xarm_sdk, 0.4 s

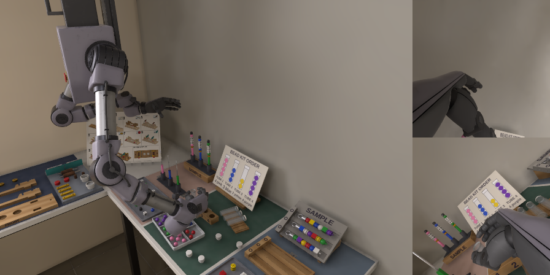R 299 -257 844, 20 96 -18, 98 -20 2, 28, tips 15 25 124, 22 68 126, 5 69 126, -11 40 64, -27 38 58. L 344 108 1104, 40 -89 -22, -88 -30 -37, 96, tips 15 12 123, 26 -105 124, 5 -106 125, -16 -106 121, -40 -102 103. Base. Camera -98 -1221 1560, 39 82 -41, 90 -44 -3
right.set_servo_cartesian([298.7, -256.5, 844.4, 174.2, -79.4, 84.2])
right.set_gripper_position(250)
right.move_thumb(15.0, 25.3, 124.2)
right.move_index(22.4, 68.5, 125.8)
right.move_middle(5.0, 68.5, 125.7)
right.move_ring(-11.3, 39.9, 64.5)
right.move_little(-27.1, 37.6, 57.9)
left.set_servo_cartesian([344.2, 108.1, 1103.9, -120.9, -64.7, -127.4])
left.set_gripper_position(850)
left.move_thumb(15.0, 12.1, 123.1)
left.move_index(25.9, -105.4, 124.4)
left.move_middle(5.0, -106.2, 125.3)
left.move_ring(-16.1, -106.0, 121.4)
left.move_little(-39.7, -102.0, 103.2)
base.move(0.0, 0.0, 0.0)

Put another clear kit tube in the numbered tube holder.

right.set_servo_cartesian([311.6, -285.2, 874.1, 198.1, -68.9, 53.0])
right.set_gripper_position(247)
right.move_thumb(15.1, 25.7, 124.1)
right.move_index(22.9, 68.5, 125.8)
right.move_middle(5.0, 68.6, 125.6)
right.move_ring(-11.4, 39.9, 65.7)
right.move_little(-27.1, 37.6, 59.3)
left.set_servo_cartesian([344.0, 107.5, 1103.8, -120.9, -64.7, -127.4])
left.move_thumb(15.0, 12.0, 123.1)
left.move_ring(-16.2, -106.1, 121.3)
base.move(-0.1, 0.0, 0.0)
